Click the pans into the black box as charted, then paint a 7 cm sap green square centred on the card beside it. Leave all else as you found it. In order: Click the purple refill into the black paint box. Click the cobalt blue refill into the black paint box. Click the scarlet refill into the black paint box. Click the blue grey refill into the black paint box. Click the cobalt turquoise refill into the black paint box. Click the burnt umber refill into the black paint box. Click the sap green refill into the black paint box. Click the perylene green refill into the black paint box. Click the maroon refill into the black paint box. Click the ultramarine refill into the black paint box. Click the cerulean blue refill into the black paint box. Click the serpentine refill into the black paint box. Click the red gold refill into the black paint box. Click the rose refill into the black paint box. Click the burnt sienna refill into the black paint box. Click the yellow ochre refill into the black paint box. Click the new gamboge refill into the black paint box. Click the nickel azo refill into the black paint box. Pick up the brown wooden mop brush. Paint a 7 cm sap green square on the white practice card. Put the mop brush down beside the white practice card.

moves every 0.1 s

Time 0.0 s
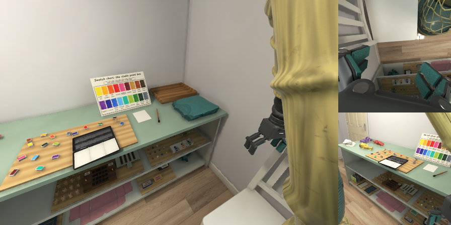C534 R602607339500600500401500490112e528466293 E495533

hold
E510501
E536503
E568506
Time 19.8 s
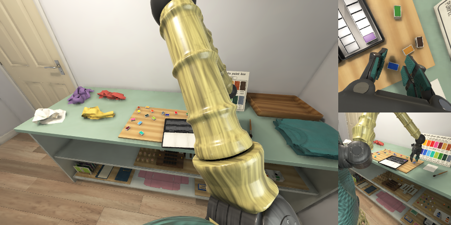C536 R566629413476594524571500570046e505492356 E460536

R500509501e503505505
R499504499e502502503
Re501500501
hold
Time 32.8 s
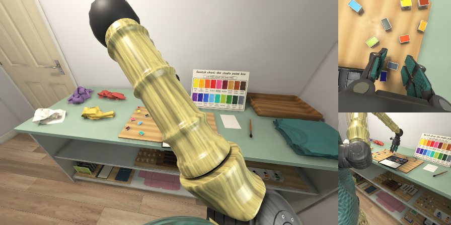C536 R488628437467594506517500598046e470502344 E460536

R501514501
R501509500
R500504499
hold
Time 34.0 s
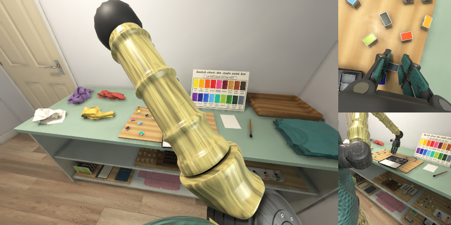C536 R489632437466594506516500599029e471504346 E460536

R500477498e498491489
R502480492500499500500e500489489
R505489484500498500500e501489490
R510496472500496500500e502486486
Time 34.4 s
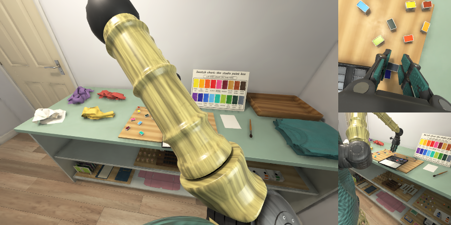C536 R490625432466594505514499599029e470500341 E460536

R514497461500495500500e503483483
R515498457499495500500e503483483
R514500458499495500500e504484485
R511504468499495499500
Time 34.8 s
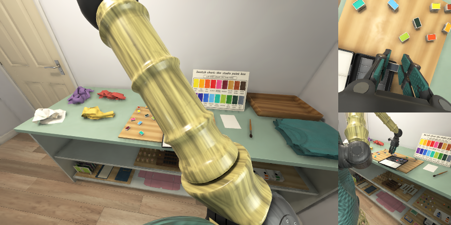C536 R496625416465594503508499600029e472492334 E460536

R508504479
R503503490
R501501497500499500500
hold
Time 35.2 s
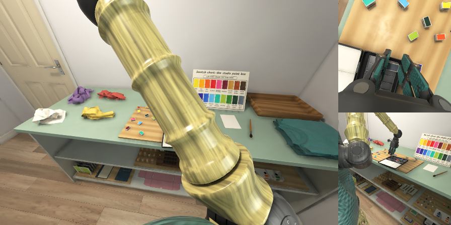C536 R498626410466594502505500600029e473490332 E460536

hold
R500505500
R500510500
R500512500
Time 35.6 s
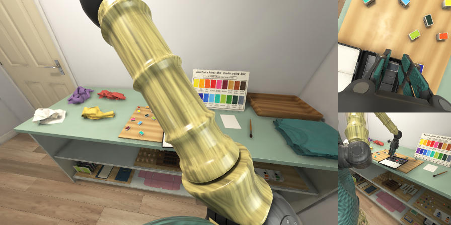C536 R498628410466594502505500600029e473491334 E460536

R500511500
R500510499e498507507
R500510499
R500510499
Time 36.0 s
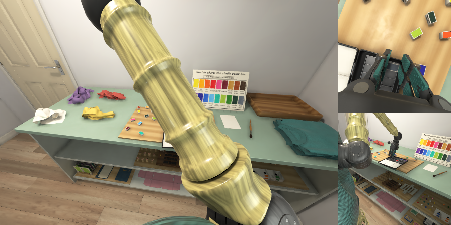C536 R498632411466594502505499600029e473493336 E460536

hold
hold
R500505499
R500502499499500500510
R500501499499500500509
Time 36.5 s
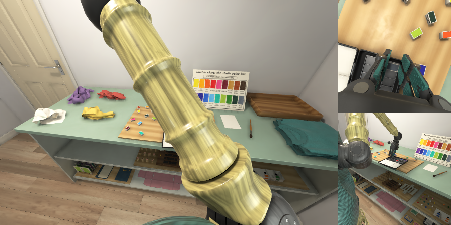C536 R498632411466594502505499600029e473493336 E460536

hold
hold
R500497500
R500489500
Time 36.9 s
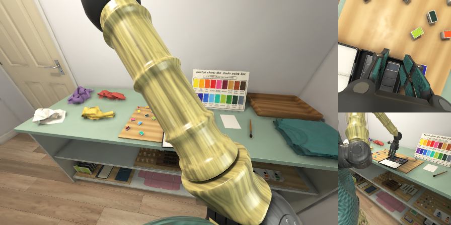C536 R498632410466594502505500600038e473493336 E460536

R499482499500499500500
R493483495500495500500e496494487
R485489489500491500505e493496486
R474494483500484500500e491496483
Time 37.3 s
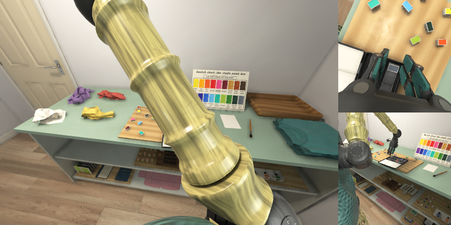C536 R495625408466594499498500600043e472490330 E460536

R466495477500478500503e489496481
R463497474500475500500e498490483
R462498473499474500500e507485486
R463500474499475500500e504489487
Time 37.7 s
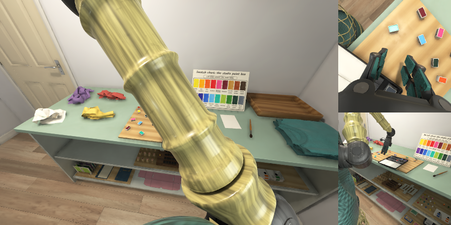C536 R480624397469594487462500593046e471486323 E460536

R464501474500475500500e508488490
R463503473500475500500e505491491
R465503475499476501500e504494494
R473506481499481500500e509495501
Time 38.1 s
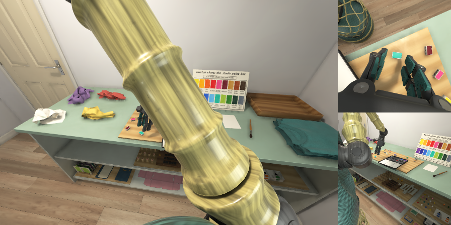C536 R464625386476594476431500572046e472482318 E460536

R482506488500488500500e507497504
R491504494500494501500
hold
hold
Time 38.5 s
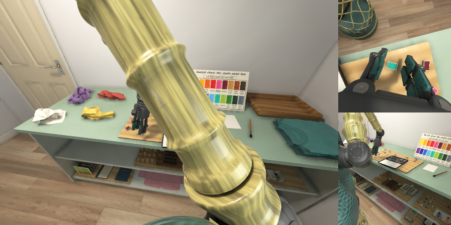C536 R459627383478594474423500563046e474482319 E460536

hold
R500507500
R500513500
R500514500
